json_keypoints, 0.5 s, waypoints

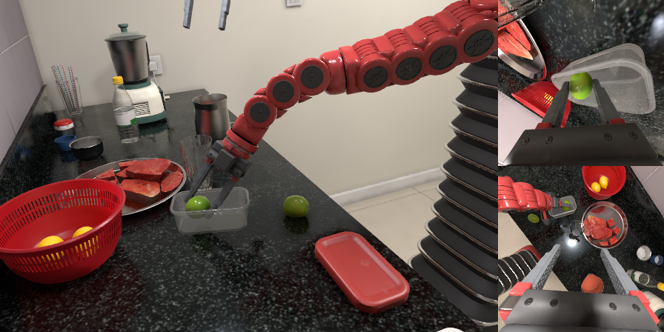R 688 -236 380, 33 29 -90, 75 -66 6, 80. L 798 5 48, 62 -5 -79, -58 65 -50, 45. Camera 917 691 462, -29 -85 -44, -93 35 -6
{"right": {"points": [648.5, -270.2, 488.4, 650.2, -202.8, 377.3, 725.3, -268.6, 383.5]}, "left": {"points": [724.4, 10.9, 141.9, 779.6, 26.3, 31.6, 817.3, -15.6, 63.7]}}

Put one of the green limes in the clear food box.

{"right": {"points": [648.3, -270.2, 488.5, 649.9, -202.8, 377.3, 725.0, -268.6, 383.5]}, "left": {"points": [730.5, 10.2, 133.2, 780.7, 30.5, 18.9, 827.2, -21.3, 58.0]}}
